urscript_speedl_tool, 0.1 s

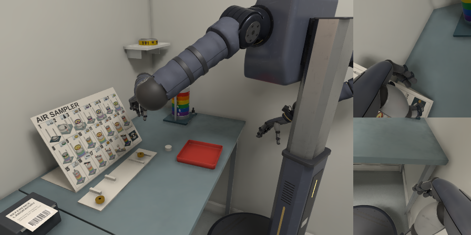R 477 585 1066, -25 93 -28, -59 8 80, 96, tips 15 -12 123, 21 106 124, 4 106 125, -13 107 122, -28 104 102. L -166 431 1023, 0 100 0, 46 0 -89, 40, tips 15 -19 124, 24 -75 125, 6 -75 125, -10 -40 65, -21 -39 59. Camera 572, 0 40 92, 100 1 0

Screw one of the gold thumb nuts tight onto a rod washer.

speedl(in_tool([0.000, 0.000, 0.000, 0.00, 0.00, 0.00]), a=5) # right
rq_move(0) # right
set_thumb([0.000, 0.000, 0.000]) # right
set_index([0.000, 0.000, 0.000]) # right
set_middle([0.000, 0.000, 0.000]) # right
set_ring([0.000, 0.000, 0.000]) # right
set_little([0.000, 0.000, 0.000]) # right
speedl(in_tool([-0.068, 0.101, 0.062, 0.01, 0.02, -0.70]), a=5) # left
rq_move(143) # left
set_thumb([0.000, 0.000, 0.000]) # left
set_index([0.000, 0.000, 0.000]) # left
set_middle([0.000, 0.000, 0.000]) # left
set_ring([0.000, 0.000, 0.000]) # left
set_little([0.000, 0.000, 0.000]) # left
